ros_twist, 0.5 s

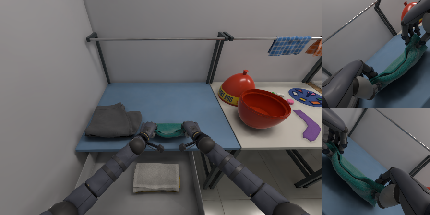R 636 -131 840, 45 13 -88, 85 23 47, 4, tips 16 42 121, 19 62 125, 4 61 125, -12 56 122, -28 57 110. L 631 40 838, 45 -13 -88, -85 25 -47, 2, tips 17 -43 122, 20 -60 126, 5 -59 125, -12 -53 122, -28 -54 109. Base. Head 0 42. Camera 134 0 1479, 74 0 -67, 0 -100 0

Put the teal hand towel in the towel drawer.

right_twist: {linear: {x: -0.025, y: 0.023, z: 0.118}, angular: {x: 0.02, y: -0.04, z: -0.02}}
right_gripper: {position: 0.000}
right_thumb: {thumb_x: 0.000, thumb_y: 0.000, thumb_z: 0.000}
right_index: {index_x: 0.000, index_y: 0.000, index_z: 0.000}
right_middle: {middle_x: 0.000, middle_y: 0.000, middle_z: 0.000}
right_ring: {ring_x: 0.000, ring_y: 0.000, ring_z: 0.000}
right_little: {little_x: 0.000, little_y: 0.000, little_z: 0.000}
left_twist: {linear: {x: -0.021, y: 0.020, z: 0.116}, angular: {x: -0.01, y: -0.05, z: 0.00}}
left_gripper: {position: 0.000}
left_thumb: {thumb_x: 0.000, thumb_y: 0.000, thumb_z: 0.000}
left_index: {index_x: 0.000, index_y: 0.000, index_z: 0.000}
left_middle: {middle_x: 0.000, middle_y: 0.000, middle_z: 0.000}
left_ring: {ring_x: 0.000, ring_y: 0.000, ring_z: 0.000}
left_little: {little_x: 0.000, little_y: 0.000, little_z: 0.000}
cmd_vel: {linear: {x: 0.000, y: 0.000}, angular: {z: 0.000}}
head: {pan: 0.00, tilt: 0.00}
